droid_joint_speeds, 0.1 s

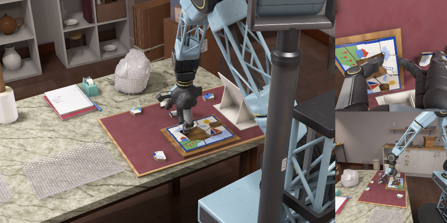R joints -19 29 -28 121 23 30 -6, 627 -54 802, 8 -3 -100, 93 -34 9, 39, tips 0 -33 176, 30 113 167, 0 29 178, -30 110 168. Torso joints 371. Base. Camera -690 913 1878, 70 -48 -53, -57 -82 -2

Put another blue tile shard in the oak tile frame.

[0.00, 0.00, 0.00, 0.00, 0.00, 0.00, 0.00, 0.84, 0.000, 0.000, 0.000, 0.000, 0.000, 0.000, 0.000, 0.010, 0.000, 0.000, 0.000, 0.000, 0.000, 0.000, 0.000, 0.00]
